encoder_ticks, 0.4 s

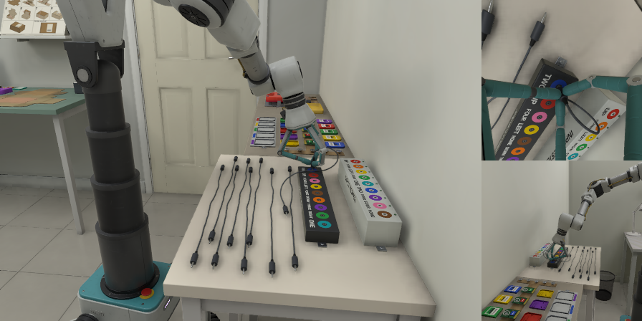R joints 74 5 -120 83 52 -56 91, 590 111 27, 32 5 -95, 93 15 33, 7, tips 0 -8 163, 10 3 166, -10 4 166. Torso joints 514. Base. Camera 611 -817 426, -24 90 -38, 97 25 0
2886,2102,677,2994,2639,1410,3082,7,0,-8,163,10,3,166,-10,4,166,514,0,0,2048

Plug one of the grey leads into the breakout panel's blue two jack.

2891,2085,681,2958,2732,1420,3018,0,0,-6,162,-2,-1,160,0,0,161,513,0,0,2048
